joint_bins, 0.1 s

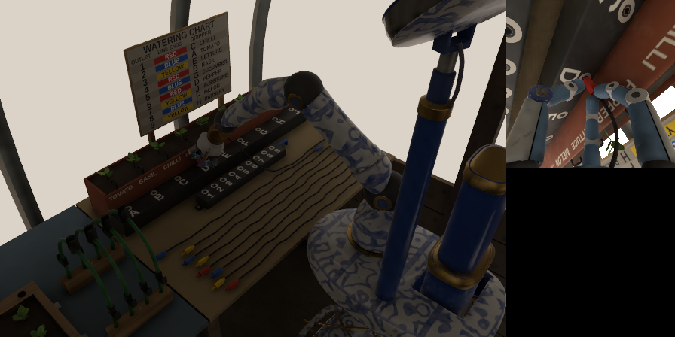R joints -22 38 -14 95 6 14 8, 684 96 94, 56 0 -83, 83 0 56, 14, tips 0 -18 147, 8 9 143, -10 9 143. Torso joints 489. Base. Camera -322 887 1037, 55 -57 -62, -73 -69 -1

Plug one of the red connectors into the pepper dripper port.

128 128 128 127 128 129 128 0 128 128 128 128 128 128 128 128 128 128 128 128 128
